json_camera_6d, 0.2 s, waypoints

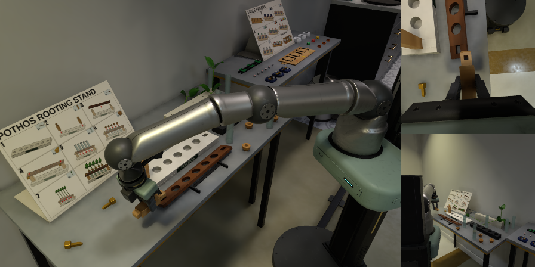R -150 200 882, 16 68 71, 78 35 -51, 29. Camera 1523, 0 -82 -57
{"arm": {"position": [-0.150, 0.200, 0.882], "rotation": [0.601, -0.640, 0.479, 0.784, 0.355, -0.510], "gripper": 0.029}}

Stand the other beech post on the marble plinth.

{"arm": {"position": [-0.147, 0.198, 0.886], "rotation": [0.710, -0.586, 0.391, 0.677, 0.415, -0.608], "gripper": 0.000}}
